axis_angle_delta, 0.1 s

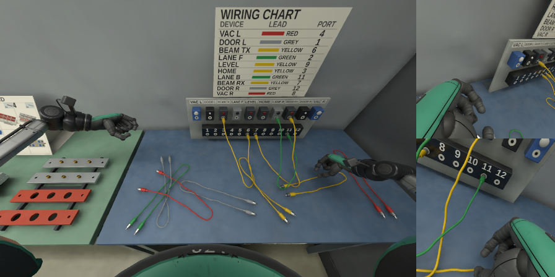R 402 -479 63, 2 24 -97, 99 -13 -1, 6, tips 15 31 125, 15 62 125, 7 43 75, -10 40 66, -21 39 60. L 481 290 217, -22 -73 -65, -97 24 5, 11, tips 17 -28 106, 17 -66 108, 6 -43 74, -10 -40 66, -22 -39 60. Base. Head 0 45. Camera 88 0 595, 70 0 -72, 0 -100 0

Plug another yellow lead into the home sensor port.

right position: 0.0 0.4 -1.7; rotation: -0.36 0.02 0.93 1.4; gripper: 0.6; thumb: 0.0 0.0 0.0; index: 0.0 0.1 0.0; middle: 0.0 0.0 0.0; ring: 0.0 0.0 0.0; little: 0.0 0.0 0.0
left position: 0.0 0.0 0.0; gripper: 1.1; thumb: 0.0 0.1 0.0; index: 0.0 0.0 0.0; middle: 0.0 0.0 0.0; ring: 0.0 0.0 0.0; little: 0.0 0.0 0.0
base: 0.0 0.0 0.0
head: 0.0 -0.1
